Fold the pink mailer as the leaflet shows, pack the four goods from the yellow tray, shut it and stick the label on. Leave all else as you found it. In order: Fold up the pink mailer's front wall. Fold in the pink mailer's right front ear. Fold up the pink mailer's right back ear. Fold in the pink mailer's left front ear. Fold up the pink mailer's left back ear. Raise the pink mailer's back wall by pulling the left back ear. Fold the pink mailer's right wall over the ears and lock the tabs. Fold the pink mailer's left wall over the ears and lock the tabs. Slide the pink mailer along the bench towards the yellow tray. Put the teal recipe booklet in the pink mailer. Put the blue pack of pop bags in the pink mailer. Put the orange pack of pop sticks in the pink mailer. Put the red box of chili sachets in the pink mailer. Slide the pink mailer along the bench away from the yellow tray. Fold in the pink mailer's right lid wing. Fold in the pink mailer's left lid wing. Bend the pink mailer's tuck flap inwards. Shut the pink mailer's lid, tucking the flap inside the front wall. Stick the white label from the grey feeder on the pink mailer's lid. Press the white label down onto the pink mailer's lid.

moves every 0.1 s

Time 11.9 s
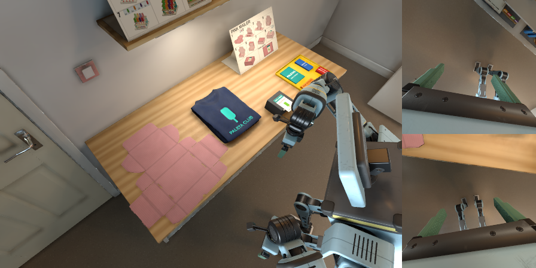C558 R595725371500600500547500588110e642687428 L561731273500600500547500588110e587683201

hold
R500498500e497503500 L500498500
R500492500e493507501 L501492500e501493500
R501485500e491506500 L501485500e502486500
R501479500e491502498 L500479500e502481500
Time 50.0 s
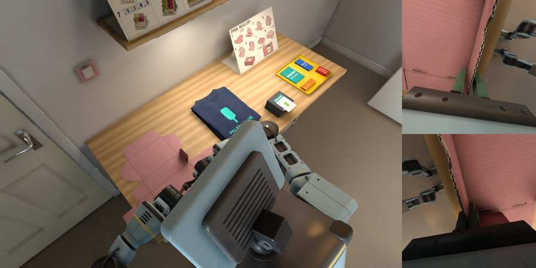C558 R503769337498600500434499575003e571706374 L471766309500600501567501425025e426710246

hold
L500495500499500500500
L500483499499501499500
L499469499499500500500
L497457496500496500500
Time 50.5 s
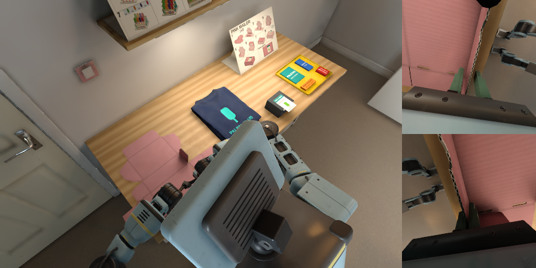C558 R503769337498600500434499575003e571706374 L471761308500600500566500425025e426706246

L496457493500487500475
L493474488500471500500e494486489
L490491485499458500500e493494484
L488498483499453500500e493499481
L488499481500452500500e493501478
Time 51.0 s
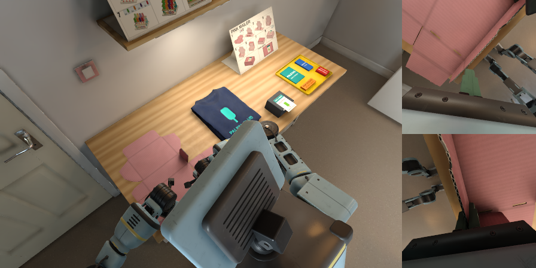C558 R504769337498600500434499575003e571706374 L466747302500600500596500473000e422700239

L488500480500452500500e494501477
L488501481500452500500e494501476
L489502482500453500500
L491510484499458500500
L493528488499471500500
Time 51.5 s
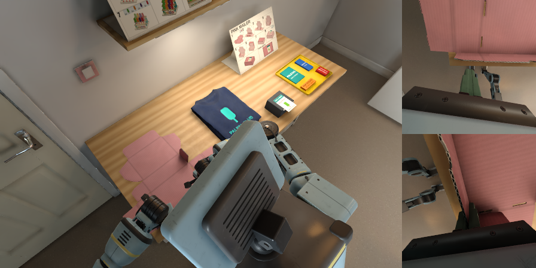C558 R504769337498600500434499575003e571706374 L460748292501600500583499556000e419702227

L492535495500485501500
L487522504
L482506513500499500500
L481500522
L485500529e503497520
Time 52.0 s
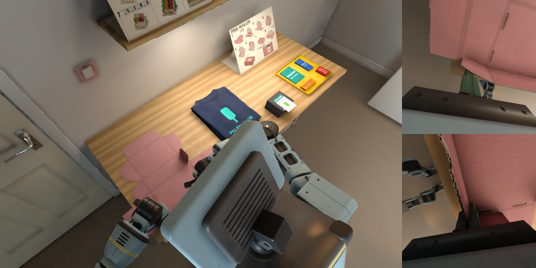C558 R503769337498600500435499576003e571706374 L453758296501600500575500567000e420707226

L493500534e505497528
L503500535e508499533
L512500532
L519500527
L524500519
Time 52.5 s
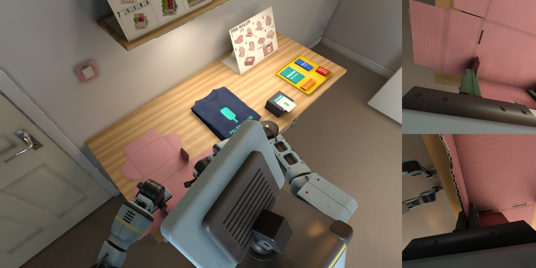C558 R504769337498600500435499576003e571706374 L456758312500600500575500567000e424706242

L526500512
L525500506
L523500500
L520500496
L515500495
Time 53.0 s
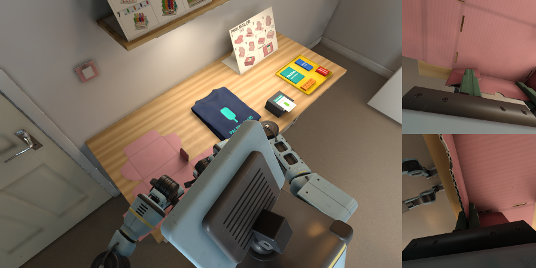C558 R504769337498600500434499575003e571706374 L468758315500600500575500567000e428708250

L510500495
L502498497
L489493503
L477485507e495487495
L471477504
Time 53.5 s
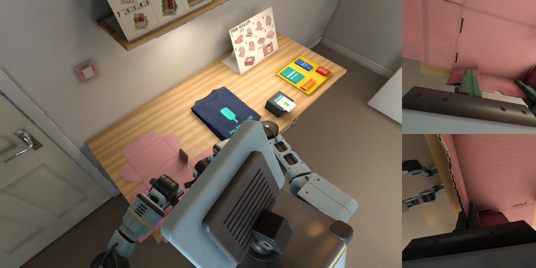C558 R503769337498600500434499575003e571706374 L466755315500600500575500567000e427706249

R500500500502501502500 L466475499502500498500
R501498499508501508500 L456481498506500493500
R502496498513500512500 L447488498509500489500
R502495498515500514500 L443492499510500488500
R501493498516500514500 L443497502511500488500
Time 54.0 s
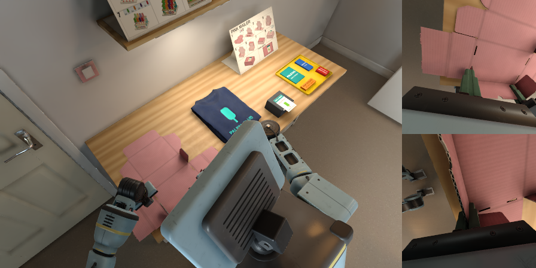C558 R504767337483597517436476573003e573706375 L441745315514598512574482565000e421703234

R502488498516500514500 L445508507511500488500
R502483498515500514500 L448518510511500488500
R501482499515500514500 L452526513511500488500e503514502
R501482498516500514500 L462534513511499488500
R502482498516499514500e488498496 L481546511511499488500
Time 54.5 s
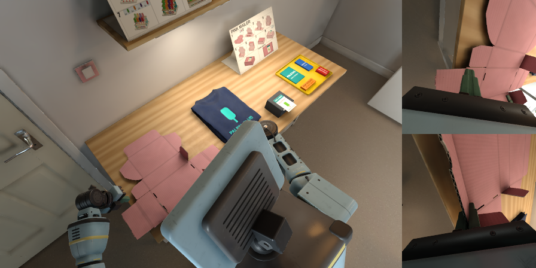C558 R505759336460580544448440561003e570706374 L415755320536588531565452559000e421711231

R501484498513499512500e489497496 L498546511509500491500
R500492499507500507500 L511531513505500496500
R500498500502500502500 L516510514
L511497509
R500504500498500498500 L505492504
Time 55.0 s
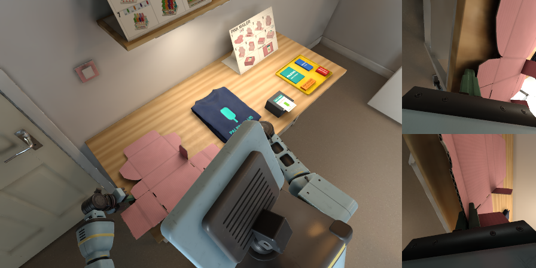C558 R505755335451569553455428552003e567705373 L417767326543582538561442554000e425719235

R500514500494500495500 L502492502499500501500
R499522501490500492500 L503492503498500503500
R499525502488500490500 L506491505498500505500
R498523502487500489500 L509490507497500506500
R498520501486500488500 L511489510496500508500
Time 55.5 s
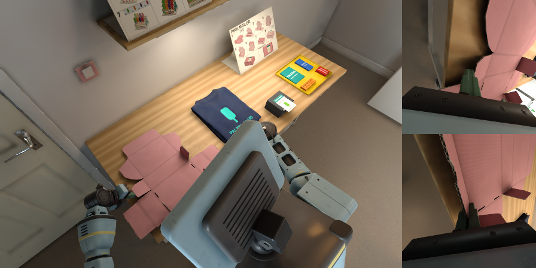C558 R505764336461582542447443562003e572708374 L419763328538585536564447556000e424716235

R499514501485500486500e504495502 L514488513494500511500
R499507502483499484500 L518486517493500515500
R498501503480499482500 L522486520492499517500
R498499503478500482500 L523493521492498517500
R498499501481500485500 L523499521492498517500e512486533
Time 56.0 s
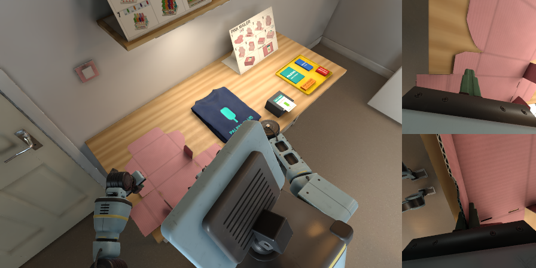C558 R504769337491599508435488575003e572705375 L430757337512596524574475563000e426708247

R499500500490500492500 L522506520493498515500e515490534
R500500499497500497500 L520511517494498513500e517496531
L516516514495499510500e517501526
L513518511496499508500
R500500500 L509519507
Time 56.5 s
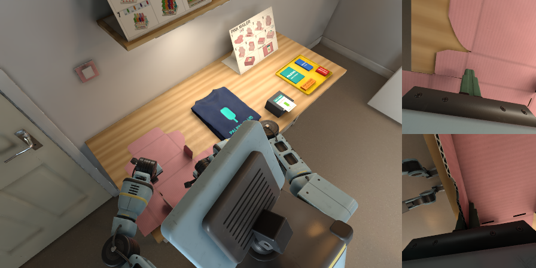C558 R503769337498600499434499575003e571705374 L440763346490599514575499566000e435706263

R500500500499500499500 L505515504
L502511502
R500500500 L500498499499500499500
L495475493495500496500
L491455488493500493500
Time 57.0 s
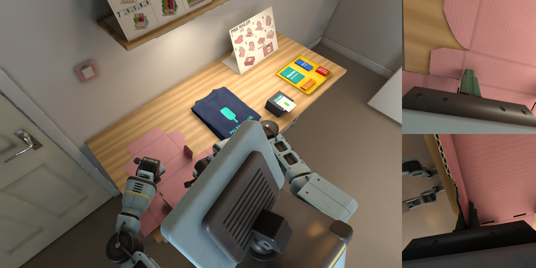C558 R503769337498600499434500575003e571705374 L441766347490599511575500567000e436706264

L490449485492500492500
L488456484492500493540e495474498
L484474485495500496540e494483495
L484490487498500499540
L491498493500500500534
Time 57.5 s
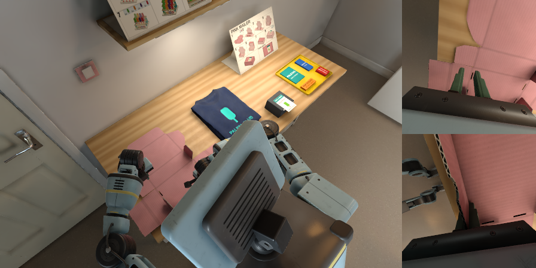C558 R503769337498600499434500575003e571705374 L433745338500600500574500567030e433697261

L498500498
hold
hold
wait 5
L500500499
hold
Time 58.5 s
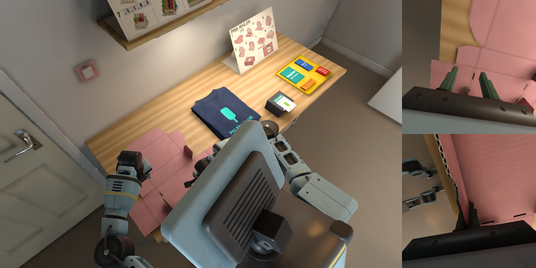C558 R503769337498600499434500575003e571705374 L433745338500600501575500567050e432697261

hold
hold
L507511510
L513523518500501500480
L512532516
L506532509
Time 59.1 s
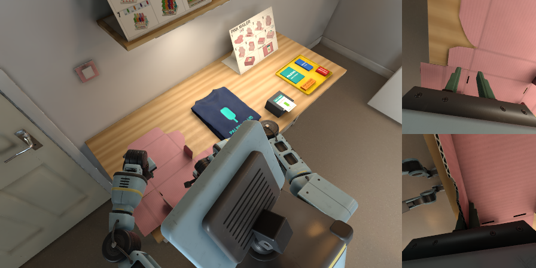C558 R503769337498600499434500575003e571705374 L436752342500600500575500566036e437701266

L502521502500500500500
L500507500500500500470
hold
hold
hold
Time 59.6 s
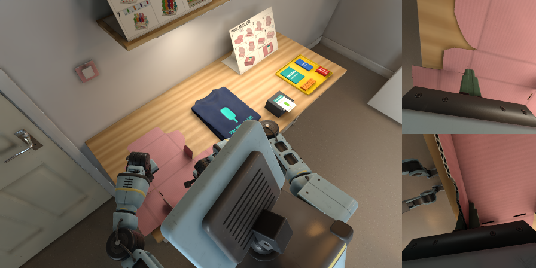C558 R503769337498600499434500575003e571705374 L437759343500600500575500566000e438704266

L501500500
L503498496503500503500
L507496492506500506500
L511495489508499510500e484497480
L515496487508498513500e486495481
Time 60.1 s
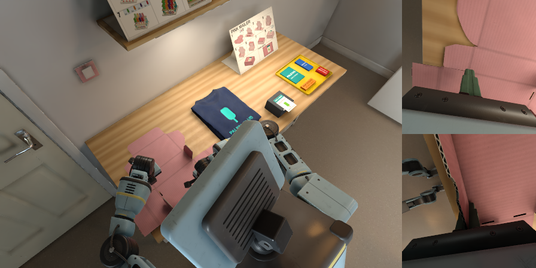C558 R503769337498600499434500575003e571705374 L440758340491599507575502567000e433704260

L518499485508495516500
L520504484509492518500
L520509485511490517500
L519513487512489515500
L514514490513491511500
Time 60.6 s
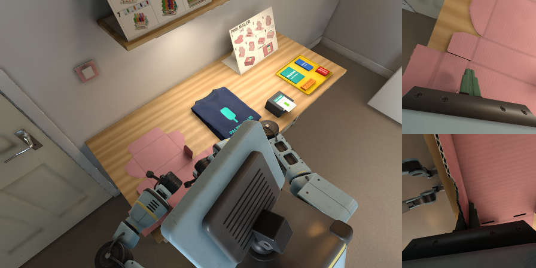C558 R503769337498600499434500575003e571705374 L450761332460589522562509578000e431706256

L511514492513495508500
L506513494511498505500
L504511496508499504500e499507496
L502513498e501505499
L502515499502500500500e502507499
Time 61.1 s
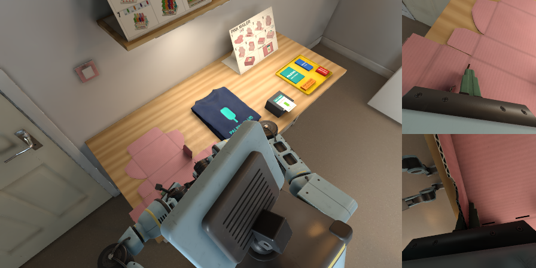C558 R504770337501600500433500574003e570705374 L453767330450580534557501582000e431711254

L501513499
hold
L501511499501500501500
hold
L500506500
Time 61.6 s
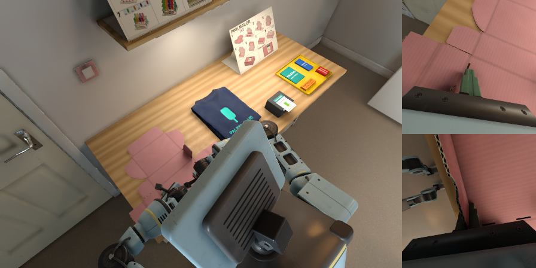C558 R504769337501600499433502575003e570705374 L453768330452581533558501582000e431711254

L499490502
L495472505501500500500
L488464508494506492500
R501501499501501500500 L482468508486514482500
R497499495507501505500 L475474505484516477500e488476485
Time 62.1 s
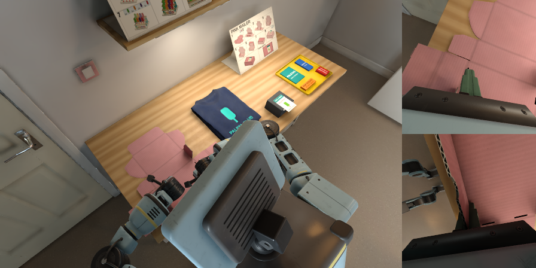C558 R503769337497600499434499575003e572705375 L450757332461587530563502578000e428704251

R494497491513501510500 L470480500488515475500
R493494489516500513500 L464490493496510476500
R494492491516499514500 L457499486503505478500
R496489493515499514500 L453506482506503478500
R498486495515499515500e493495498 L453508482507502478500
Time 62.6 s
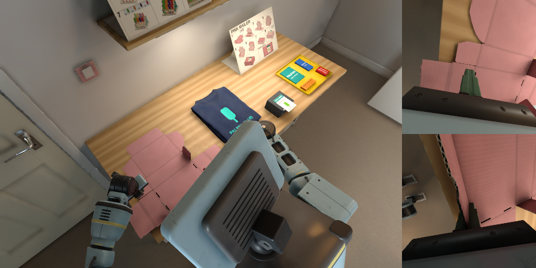C558 R500766333477594523439467572003e567705373 L431751329507597524574479564000e422703237

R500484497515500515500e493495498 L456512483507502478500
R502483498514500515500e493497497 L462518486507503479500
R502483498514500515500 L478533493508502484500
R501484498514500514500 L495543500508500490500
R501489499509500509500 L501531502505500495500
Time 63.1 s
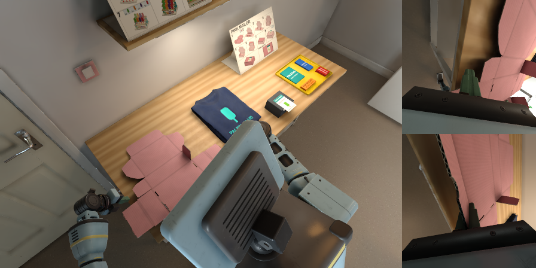C558 R501757332453575547453434558003e563703372 L413762322541584536563446556000e423715233

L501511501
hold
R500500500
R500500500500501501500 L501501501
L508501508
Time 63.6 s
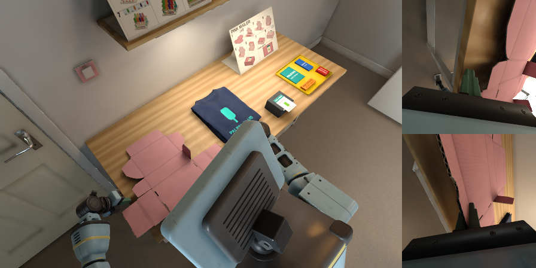C558 R501755331449569551457428555003e562704371 L413767323543582538561442554000e424716233

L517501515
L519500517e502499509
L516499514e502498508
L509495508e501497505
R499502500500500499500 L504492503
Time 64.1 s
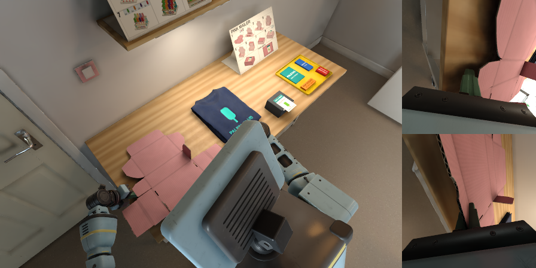C558 R501755331449569551457428555003e562704371 L421767330543582538562443554000e425716237

R499512500496500495500 L502492502
R499521500492499491500 L503494503499500502500
R499524501490499489500 L505494504498500504500
R499522502489500488500 L507493506497500506500
R498520502488500487500e504499502 L509492508496500508500
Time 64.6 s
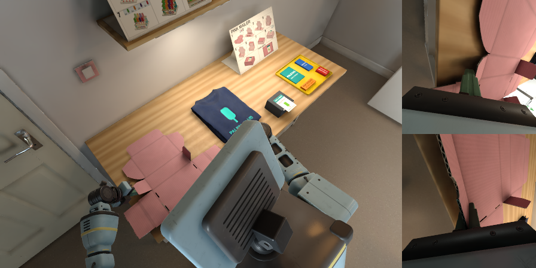C558 R501764332459581542448441562003e565706372 L423763331540584536564446555000e424713238

R499517502487500486500 L511491510495500511500
R498509502484500484500 L515487513494500514500
R499502502482500483500 L519485517492499516500
R498499503480500481500 L522489520492498517500
R498499502480500482500 L522495520492498517500
